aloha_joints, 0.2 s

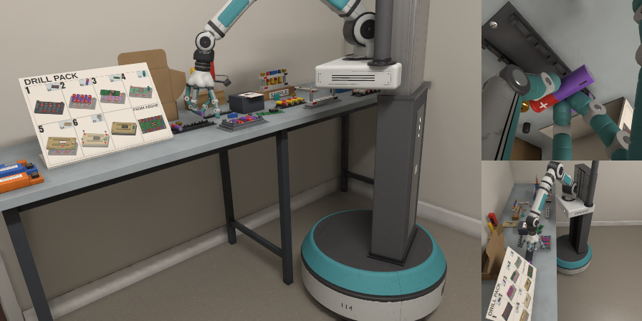R joints -39 40 91 0 36 -30, 557 408 894, 16 14 -98, 33 92 18, 13, tips 0 -16 146, 90 -30 145, 8 11 146, -8 11 146, -90 -29 144. Torso joints 668. Base. Camera -370 1470 1183, 54 -77 -34, -83 -55 -8
[-0.685, 0.700, 1.593, 0.003, 0.631, -0.532, 0.08, 0.000, -0.016, 0.146, 0.090, -0.030, 0.145, 0.008, 0.011, 0.146, -0.008, 0.011, 0.146, -0.090, -0.029, 0.144, 0.668, 0.000, 0.000, 0.000]

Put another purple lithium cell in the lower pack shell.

[-0.695, 0.565, 1.833, 0.002, 0.464, -0.522, 0.00, 0.000, -0.003, 0.139, 0.091, -0.029, 0.145, 0.005, 0.001, 0.141, -0.006, 0.002, 0.141, -0.090, -0.029, 0.145, 0.668, 0.000, 0.000, 0.000]
